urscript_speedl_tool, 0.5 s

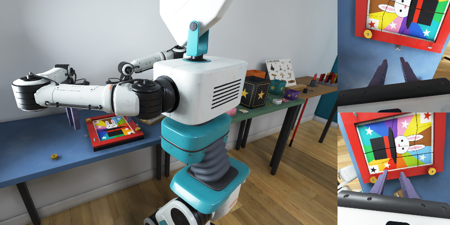R -198 434 869, 0 100 0, -18 0 98, 41. L -443 435 776, 0 100 0, 75 0 -66, 42. Base. Camera 1323, 1 42 91, 100 -3 0

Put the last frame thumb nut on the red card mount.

speedl(in_tool([0.040, 0.074, 0.000, -0.01, 0.00, -1.68]), a=5) # right
rq_move(173) # right
speedl(in_tool([-0.108, 0.067, -0.001, 0.01, 0.00, -1.59]), a=5) # left
rq_move(171) # left
set_base([0.000, 0.000, 0.000])
